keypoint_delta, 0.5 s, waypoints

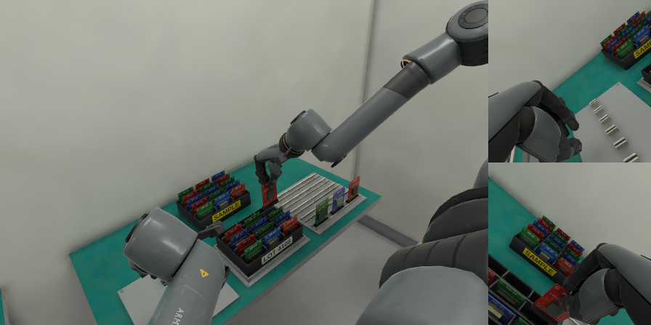R 24 483 682, -4 100 3, -69 -5 73, 0, tips 17 40 123, 24 53 125, 6 53 124, -13 42 57. L -197 466 387, -5 100 6, 63 8 -77, 10, tips 16 -34 123, 25 -60 124, 6 -60 124, -13 -40 67. Camera 643, -5 52 86, 100 9 0

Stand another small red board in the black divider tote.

R496513498498499499499499500t502515494i499490496m500493497r500499501 L501500501497499503502500496t500500500i500500500m500500500r500500500
